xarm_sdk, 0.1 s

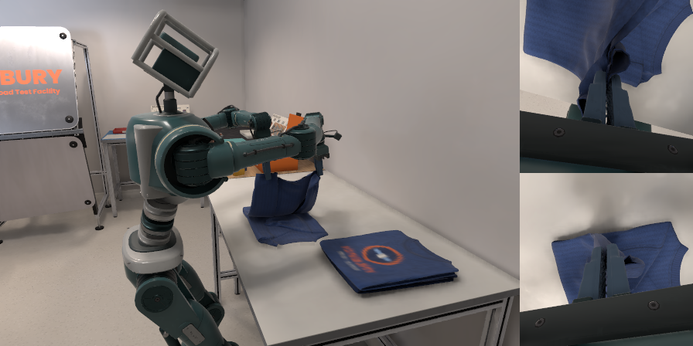R 583 64 218, 22 9 -97, -7 -99 -10, 4. L 372 85 219, 14 4 -99, -2 -100 -4, 4. Base. Camera -85 -1012 581, 35 89 -28, 93 -36 -1
right.set_servo_cartesian([582.9, 63.7, 217.9, -173.9, -12.0, -5.3])
right.set_gripper_position(31)
left.set_servo_cartesian([372.3, 84.9, 219.5, -177.5, -8.0, -1.7])
left.set_gripper_position(29)
base.move(0.0, 0.0, 0.0)

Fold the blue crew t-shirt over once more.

right.set_servo_cartesian([582.6, 64.5, 218.2, -174.0, -12.0, -5.3])
right.set_gripper_position(0)
left.set_servo_cartesian([372.0, 85.6, 219.6, -177.6, -8.0, -1.7])
left.set_gripper_position(0)
base.move(1.9, 16.2, 0.0)
